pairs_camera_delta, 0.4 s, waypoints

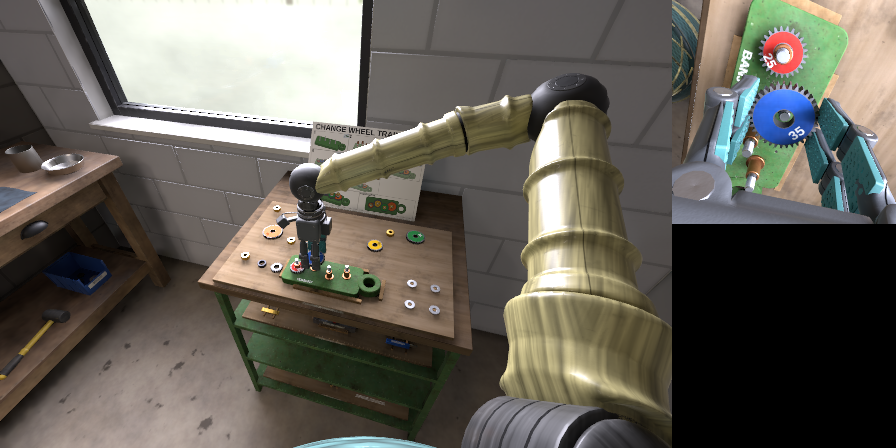R -60 86 813, 0 77 64, 21 -63 75, 54. Base. Head -29 40. Camera 675, 0 -77 -64

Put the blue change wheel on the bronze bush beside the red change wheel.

position x=+0 y=+16 z=+14 rotation rx=+0.1 ry=-0.1 rz=+0.1 grip=-10 | base forward=+0 left=+0 turn_left=+0.0 | head pan=+0.1 tilt=+0.0
